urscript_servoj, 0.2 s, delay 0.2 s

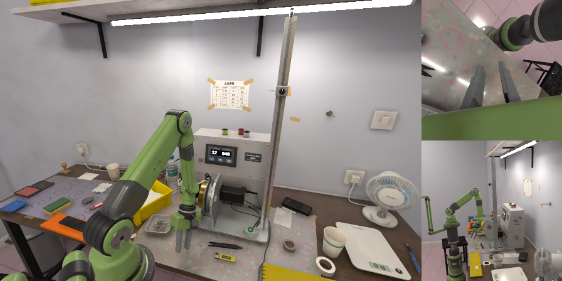R joints -32 50 127 -20 32 -67, 196 96 31, -30 -29 -91, -93 -14 35, 28. Camera 45 -399 666, 45 82 -36, 88 -48 0
servoj([-0.5560, 0.8670, 2.2136, -0.3452, 0.5672, -1.1613])
rq_move(186)

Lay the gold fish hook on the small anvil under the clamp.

servoj([-0.4502, 0.8488, 2.2520, 0.1686, 0.4719, -1.4771])
rq_move(184)
